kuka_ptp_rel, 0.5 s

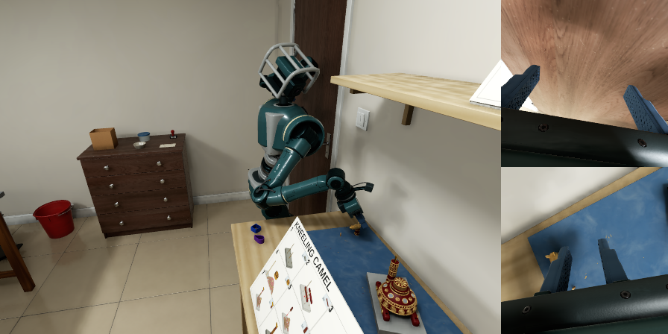R joints -47 17 77 133 -112 86 -13, 168 -533 123, 53 -16 -84, -31 -95 -1, 36. L joints 142 -7 64 139 79 103 -128, 214 455 408, 82 16 -55, 17 -98 -3, 110. Torso joints 411. Base. Camera -394 -1270 733, 17 89 -41, 98 -20 -3

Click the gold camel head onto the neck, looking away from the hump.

R: PTP_REL {A1 -0.87, A2 -5.82, A3 -5.59, A4 5.66, A5 1.27, A6 -3.18, A7 -9.67}
